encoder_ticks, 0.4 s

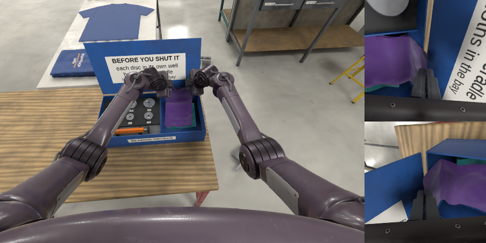R joints 42 -3 -13 49 -28 -51 -57, 731 -32 148, 50 32 -80, -83 -7 -55, 2. L joints 41 7 -28 57 -33 -48 -31, 723 64 148, 55 -23 -80, 83 7 55, 2. Torso joints 909. Base. Head 0 56. Camera 130 0 748, 55 0 -83, 0 -100 0
2522,2012,1899,2610,1728,1464,1395,2,2520,2127,1732,2693,1675,1501,1692,2,909,0,0,2048,2047,2686

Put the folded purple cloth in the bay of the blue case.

2530,1992,1933,2557,1682,1389,1423,0,2523,2098,1789,2631,1581,1447,1725,0,909,0,0,2048,2048,2686
